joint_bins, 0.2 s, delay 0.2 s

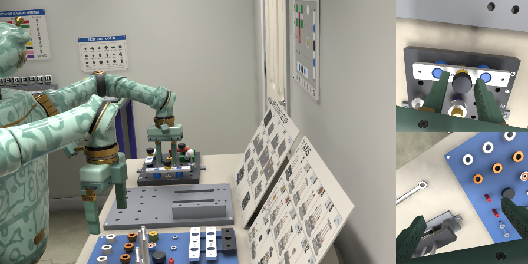R joints 124 53 -100 114 144 -113 107, 447 -238 167, -1 0 -100, 17 99 0, 110. L joints 128 76 -123 111 125 -99 153, 436 407 63, 0 0 -100, -100 1 0, 37. Torso joints 272. Base. Camera 785 -1147 599, -15 95 -27, 99 14 -6

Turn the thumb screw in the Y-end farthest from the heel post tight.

128 128 128 128 128 128 128 255 128 128 128 128 128 127 128 0 128 128 128 128
